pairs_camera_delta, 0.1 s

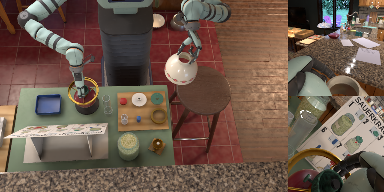R -306 -34 1419, -4 44 90, 6 90 -44, 65, tips 13 0 104, 18 78 105, 3 78 105. L 172 -158 1174, -50 79 36, -75 -60 27, 33, tips 13 -7 105, 12 -69 105, 5 -38 52. Base. Camera 1432, 4 -45 -89

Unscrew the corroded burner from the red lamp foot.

R: position x=+0 y=+0 z=+0 rotation rx=-1.6 ry=+10.7 rz=+22.0 grip=-9 thumb thumb_x=+0 thumb_y=+5 thumb_z=+0 index index_x=+0 index_y=-4 index_z=+0 middle middle_x=+0 middle_y=-5 middle_z=+0 | L: position x=+0 y=-1 z=-1 rotation rx=+0.0 ry=+0.0 rz=+0.0 grip=-15 thumb thumb_x=+1 thumb_y=-29 thumb_z=-5 index index_x=+4 index_y=+29 index_z=-7 middle middle_x=+0 middle_y=+0 middle_z=+0
